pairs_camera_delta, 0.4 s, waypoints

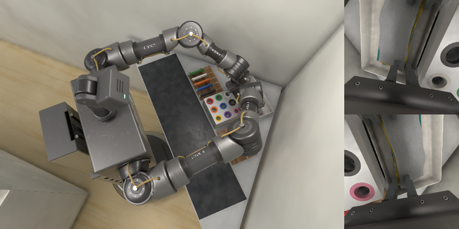R 396 -14 1169, 25 27 93, 89 -43 -11, 20. L 347 -128 1217, 25 27 93, -90 43 11, 20. Base. Camera 1969, -6 -35 -93

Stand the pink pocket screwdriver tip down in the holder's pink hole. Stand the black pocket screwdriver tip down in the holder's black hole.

R: position x=-12 y=-27 z=-82 rotation rx=-0.2 ry=-0.7 rz=+0.2 | L: position x=-12 y=-28 z=-82 rotation rx=-0.2 ry=-0.6 rz=+0.3 | base forward=+0 left=+0 turn_left=+0.0
